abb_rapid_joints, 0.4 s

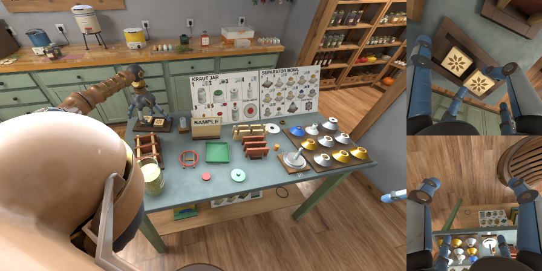R joints 62 78 -67 117 89 -115 -38, 584 -343 231, 0 0 -100, 0 100 0, 195, tips 0 -110 179, 109 0 179, 0 109 179, -109 0 179. L joints 89 80 -87 79 80 -90 21, 531 799 57, 1 1 -100, -86 -52 -1, 52, tips 0 36 178, 126 0 173, 0 -36 178, -120 0 176. Torso joints 296. Base. Head 37 44. Camera 101 52 684, 57 44 -70, 61 -79 0
T_ROB_R: MoveAbsJ [62.4,78.4,-67.4,117.0,89.4,-115.2,-37.8], vmax, fine, tool0;
T_ROB_R: g_MoveTo 195.4;
T_ROB_R: Set_thumb [0.0,-109.6,178.9];
T_ROB_R: Set_index [109.4,0.0,179.0];
T_ROB_R: Set_middle [0.0,109.4,179.0];
T_ROB_R: Set_ring [-109.4,0.0,179.0];
T_ROB_L: MoveAbsJ [89.4,80.4,-87.0,79.5,79.7,-90.4,20.9], vmax, fine, tool0;
T_ROB_L: g_MoveTo 52.4;
T_ROB_L: Set_thumb [0.0,36.3,178.3];
T_ROB_L: Set_index [126.1,0.0,172.8];
T_ROB_L: Set_middle [-0.1,-35.8,178.2];
T_ROB_L: Set_ring [-120.3,0.0,175.6];
Set_torso [295.9];
Set_base [0.0,0.0,0.0];
Set_head [37.4,44.0];

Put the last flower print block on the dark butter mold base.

T_ROB_L: MoveAbsJ [88.8,80.0,-87.1,78.6,79.6,-90.6,21.6], vmax, fine, tool0;
T_ROB_L: g_MoveTo 37.4;
T_ROB_L: Set_thumb [0.0,25.1,173.5];
T_ROB_L: Set_index [126.4,0.0,172.6];
T_ROB_L: Set_middle [-0.2,-19.1,170.6];
T_ROB_L: Set_ring [-119.9,0.0,175.8];
Set_base [0.1,0.0,0.0];
